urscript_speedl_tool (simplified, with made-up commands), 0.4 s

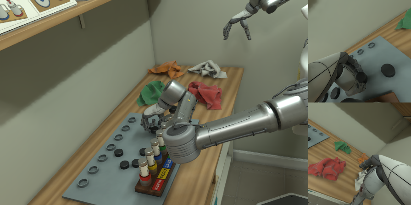R 379 501 1492, 0 100 0, -87 0 49, 104, tips 9 -10 133, 25 112 135, 7 113 135, -11 113 131. L -88 756 1104, -1 100 0, 98 1 -20, 30, tips 15 -27 134, 25 -74 136, 7 -73 135, -10 -44 66. Base. Camera 1602, -6 49 87, 99 12 0

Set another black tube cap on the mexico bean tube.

right: speedl(in_tool([0.000, 0.000, 0.000, 0.00, 0.00, 0.00]), a=5)
right: rq_move(0)
right: set_thumb([0.000, 0.000, 0.000])
right: set_index([0.000, 0.000, 0.000])
right: set_middle([0.000, 0.000, 0.000])
right: set_ring([0.000, 0.000, 0.000])
left: speedl(in_tool([-0.009, 0.062, -0.210, -0.02, 0.00, 0.14]), a=5)
left: rq_move(217)
left: set_thumb([-0.003, 0.023, 0.010])
left: set_index([0.003, -0.011, 0.002])
left: set_middle([0.002, -0.010, 0.005])
left: set_ring([0.000, -0.003, -0.007])
set_base([0.000, 0.000, 0.000])
